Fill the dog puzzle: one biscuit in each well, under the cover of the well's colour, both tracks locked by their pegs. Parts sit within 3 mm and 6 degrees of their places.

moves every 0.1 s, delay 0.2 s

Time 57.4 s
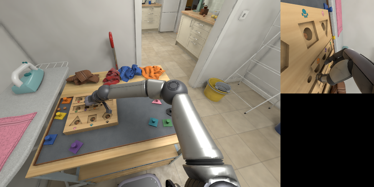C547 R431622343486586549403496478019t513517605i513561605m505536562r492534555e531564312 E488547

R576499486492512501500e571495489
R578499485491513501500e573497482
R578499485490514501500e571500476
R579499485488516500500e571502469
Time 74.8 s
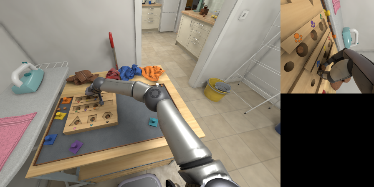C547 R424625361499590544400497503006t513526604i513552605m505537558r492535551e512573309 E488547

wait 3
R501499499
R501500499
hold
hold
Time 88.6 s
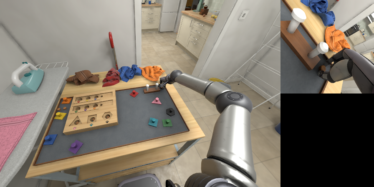C547 R538633390499600503470497595007t513525604i513552605m506537562r492534555e574569301 E488547

R499484499501499500500t500504499r500500498
R498468499501497499500m500500498
R495449498502494498500r500501498
R484443493503491497500
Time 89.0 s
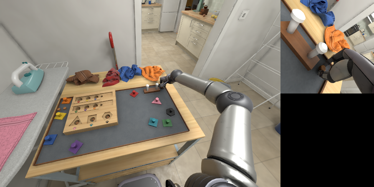C547 R538629390500600503469497595006t513525604i513551605m506537558r492534552e574568300 E488547

R465449485504489497500e503483494
R446466477505486497500
R431482472506485496500
R424493470506483495500
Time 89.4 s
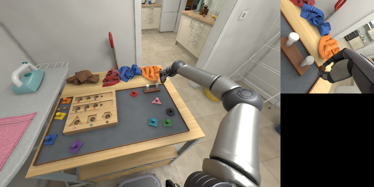C547 R532614388502600507460494592006t513525604i513551605m506537557r492535551e575562298 E488547

R421499468506482495500
R420500467506481495500e475490512
R421500467507480495500e471492514
R421499467507480495500e466493515
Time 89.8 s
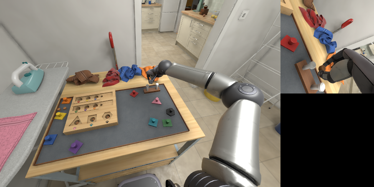C547 R507611379505599515443491582006t513525604i513551605m506537557r492535551e569557301 E488547

R421499468507479495500e462493515
R420500467507479495500e457493514
R420500467508479495500e453494513
R421500467508479495500e449495511
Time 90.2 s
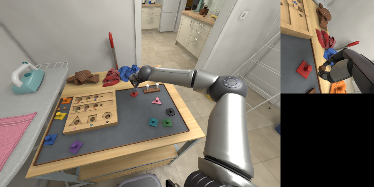C547 R481611369507597524425489565006t513525604i513551605m506537557r492535551e557555306 E488547

R421499468508479495500e446496508
R421499468507480495500e442500506
R421500468507480495500e440501502
R422500467507481495500t501504499e438505499
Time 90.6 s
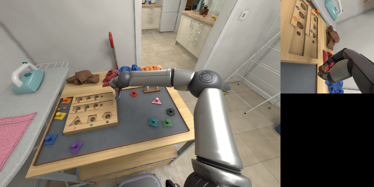C547 R455611359506594534411489545006t513525604i513551605m506537557r492535551e539553309 E488547

R422500467507482495500e436506494
R422500467506483496500e435511490
R422499468506484496500e433513484
R429506471505486497500e438519482
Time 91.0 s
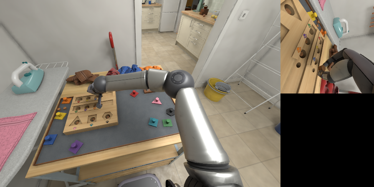C547 R429611349504591542403493524006t513525604i513551605m506537557r492535551e518555308 E488547

R441518475505488497500
R460529482503491498500
R478533490503493499500
R492529496
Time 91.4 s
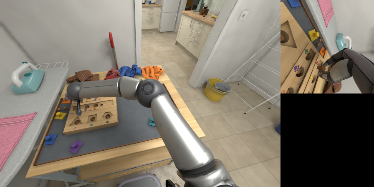C547 R405616339500588547400497507006t513525604i513551605m506537557r492535551e500562302 E488547

R498523499501498500500
R500515499
hold
hold
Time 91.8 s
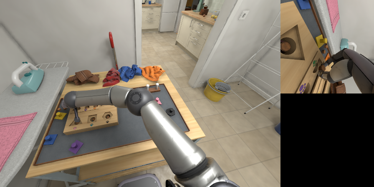C547 R403624338499587549400497503006t513525604i513551605m506537557r492535551e497567301 E488547

hold
R501499500
hold
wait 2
R501499500
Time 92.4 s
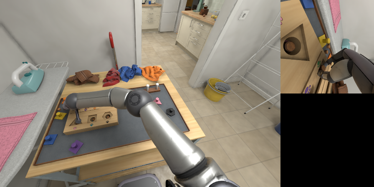C547 R403625338499587548400497503006t513525604i513551605m506537557r492535551e497567301 E488547

hold
R501500500
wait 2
Rt500502500i500498500
Rt500501500i500499500
Rt500498500i500501500
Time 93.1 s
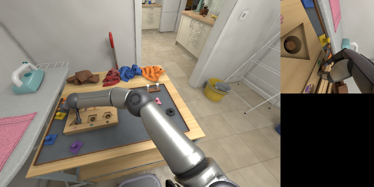C547 R403625338499587548400497503007t513525604i513551605m506537557r492535551e497567302 E488547

Rt500497500i500503500
hold
Ri500503500
Rt500501500m500500502r500499502
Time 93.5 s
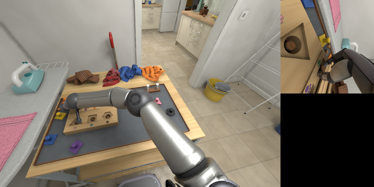C547 R403625338499587548400497503010t513522605i513554606m506537557r492535551e497567302 E488547

Rt500501500m500499503r500499504
R500496499
R500492499m500500502r500500503
R500491499m500500502
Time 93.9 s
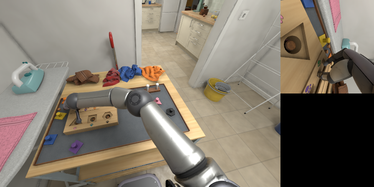C547 R403625338499587548400497503010t513523605i513556606m506536560r492534554e497567302 E488547

R501493499
hold
Rm499501501
hold
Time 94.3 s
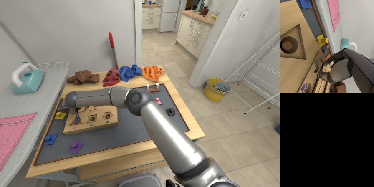C547 R403623338499587549400497503010t513523605i513556606m506536562r492534555e497566302 E488547

hold
R500489499499501500500t499495500i499505500
R502478501497504501500e504493501
R514463506490514503500t500495500e514483504
R529456512482525506500i500502500e525478509
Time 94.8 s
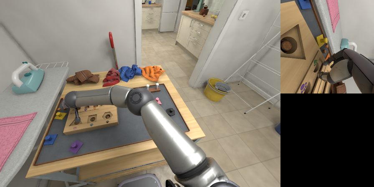C547 R403620338499588548400497504016t512520605i513559606m505537563r492534555e498565302 E488547

R547461520475535508500e537476513
R558474524472539510500e545481516
R561488525473537509500e547489516
R557495523477532508500e545493513
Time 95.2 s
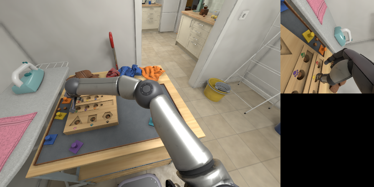C547 R416608343504597525408494538019t513518605i513561606m505537563r492534555e508558305 E488547

R544498517483523505500e535498509
R531499512490514503500
R517499505495507501500
hold
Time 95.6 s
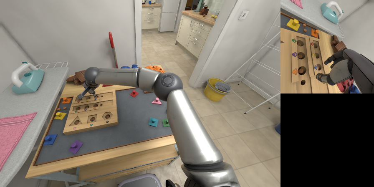C547 R432607349500600502424499565019t513517605i513561606m505537563r492534555e520556309 E488547

hold
R500500499
hold
hold
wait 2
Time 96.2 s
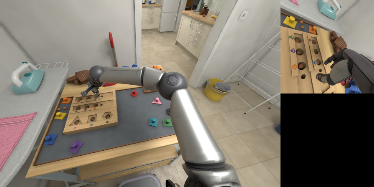C547 R434608350500600500425500567019t513517605i513561606m505537563r492534555e522556309 E488547

R499500499
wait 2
R499499498 B500503500
B501512500
B501526500
B502540500
B502551499
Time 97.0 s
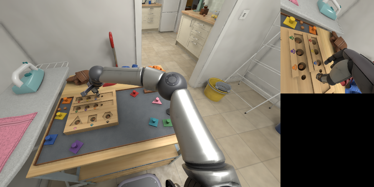C547 R433607349500600500425500567019t513517605i513561606m505537563r492534555e520556309 E488547

B503559499
B503565499
B503566500
B503564500
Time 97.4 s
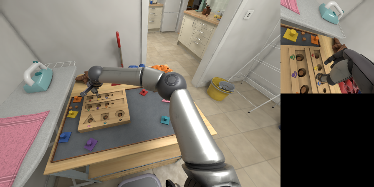C547 R433608350500600500425500567019t513517605i513561606m505537563r492534555e521556309 E488547

B503559500
B502552500
B502541500
B501528500
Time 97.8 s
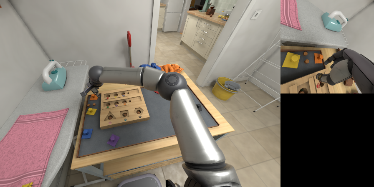C547 R434608350500600500425500567019t513517605i513561606m505537563r492534555e520556309 E488547

B501514500
hold
hold
hold
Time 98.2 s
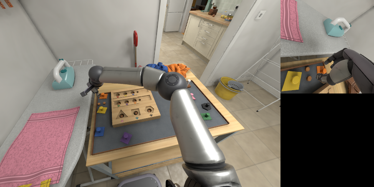C547 R434608350501600500426500567019t513517605i513561606m505537563r492534555e523556309 E488547

hold
hold
hold
hold
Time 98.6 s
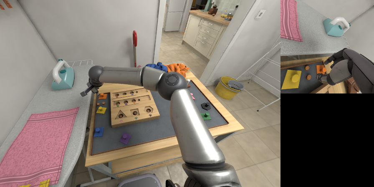C547 R434608350500600500425500567019t513517605i513561606m505537563r492534555e522556309 E488547

R505501503500499500500
R510506507500497500500
R512521509500493500500
R510536507500490500500
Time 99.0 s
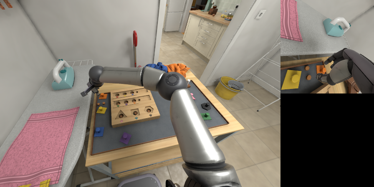C547 R435608351500600500425500566019t513517605i513561606m505537563r492534555e523556310 E488547

R506545504500489500500
R502544502500490500500e503528505
R501535500500493500500e501524504
R500524499
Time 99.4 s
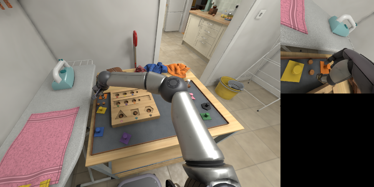C547 R438623353500600500417500556019t513517605i513561606m505537563r492534555e525563311 E488547

R500513499
hold
hold
R500499499
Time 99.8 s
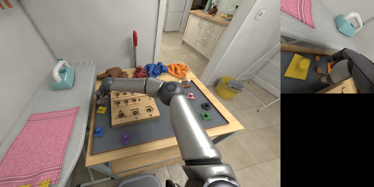C547 R438627353500600500416500554019t513517605i513561606m505537563r492534555e525568312 E488547

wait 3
R499505501502499502500t500505500i500495500
R499511502503499503500t500506500i500494500
R499515502t500506500i500494500
R499513500501500502500t500505500i500494500
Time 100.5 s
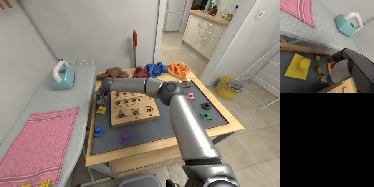C547 R438628353499600501416499554016t513519605i513559606m505537562r492534555e525568312 E488547

R499508499t500504500i500494500
Rt500504500i501493500
Rt499501500i500496500
R500500499t500504499i501494498m500500499r500500499
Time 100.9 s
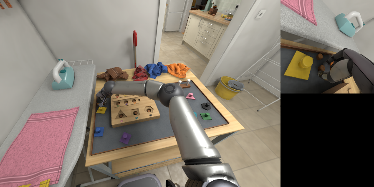C547 R437632353497600502416496554007t513525605i513552606m505537563r492534555e525570312 E488547

Rm500500497r500500498
Rt501508498i501493498
Rt501507499m500500497r500500498
Rm500500498r500500498
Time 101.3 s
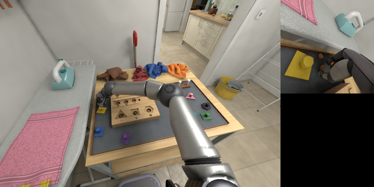C547 R437632354497600502416496554006t513525605i513550606m505537560r492534554e525570312 E488547

R500495499501499500500m500500498r500500498
R501486500502497499500
R509474503506490499500
R522464508511480498500
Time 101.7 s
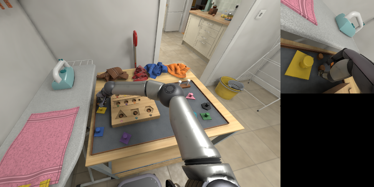C547 R438630354497600503415496552006t513525605i513550606m505537558r492534551e526569312 E488547

R539464514517470497500e544498502
R553473521521462496500
R561486524523459496500
R561496525522460496500
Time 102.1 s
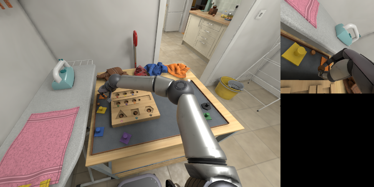C547 R448620358497598518404492526006t513525605i513550606m505537558r492534551e537568313 E488547

R554502522519467497500
R542506517514476497500
R529508512509484498500
R516510506505491498500e507513498
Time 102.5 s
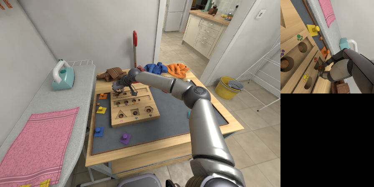C547 R466620366489592537401495485006t513525605i513550606m505537558r492534551e551574311 E488547

R507508503
R502506500
hold
hold
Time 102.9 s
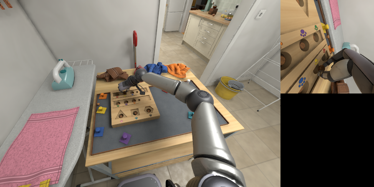C547 R470623369488591540403497477006t513525605i513550606m505537558r492534551e553578310 E488547

hold
R498502499
R498505500501499500500
R498507500
R498506499
R499503499
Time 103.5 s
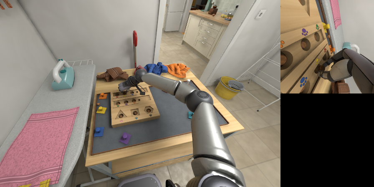C547 R470624369488591540403497477006t513525605i513550606m505537558r492534551e553578311 E488547

hold
hold
hold
Rt500504499i500497499
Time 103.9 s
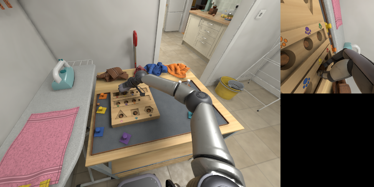C547 R470626369487591540403497476006t513525605i513550606m505537558r492534551e553579311 E488547

Rt501500500i500499500
Rt500498500i500502500
Rt500497500i500503500
Rt500496500i500504500
Rt500493499i500508499m500500501r500500501
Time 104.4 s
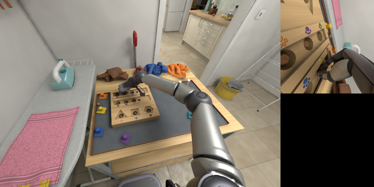C547 R470626369487591540403497476009t513523605i513552606m505537558r492534551e553579311 E488547

Ri500509499m500499503r500500502
Rt500496499r500500503
Rt500499500i500503500m500500503r500500503
hold
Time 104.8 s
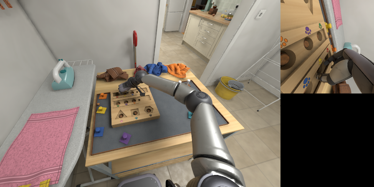C547 R470626369487591540403497476019t513517604i513561605m505536560r492534553e553579311 E488547

R499498499
R499497499i499499500m500500501
R498491498500501500500
R496484497499503500500
R488481494498511502500
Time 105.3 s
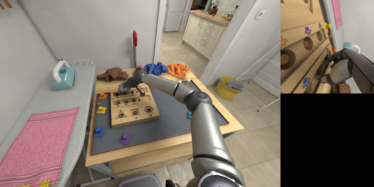C547 R470625369487591540403497476019t513517605i513561605m505537562r492534555e553578311 E488547

R475484489495523504500
R464489484493533505500
R461493483491538506500
R463495484491540507500
